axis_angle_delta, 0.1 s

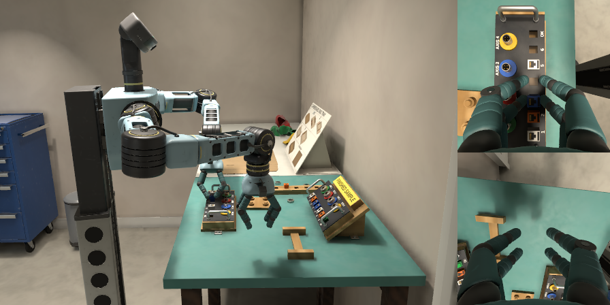R 364 -390 111, 0 0 -100, -99 11 0, 38, tips 18 -27 131, 19 27 131, -19 26 131, -19 -26 131. L 289 -47 64, -9 -41 -91, -98 21 0, 15, tips 19 16 132, 19 -15 131, -19 -17 132, -19 17 132. Base. Camera 115 -1324 561, 18 95 -26, 98 -19 -3

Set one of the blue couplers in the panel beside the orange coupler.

right position: 0.0 0.0 0.0; gripper: 3.8; thumb: 0.0 0.0 0.0; index: 0.0 0.1 0.0; middle: 0.0 0.0 0.0; ring: 0.0 0.0 0.0
left position: 0.0 0.0 -0.1; gripper: 1.5; thumb: 0.0 0.0 -0.1; index: 0.0 0.0 0.0; middle: 0.0 1.4 -0.5; ring: 0.0 -1.2 -0.4
base: 0.0 0.0 0.0
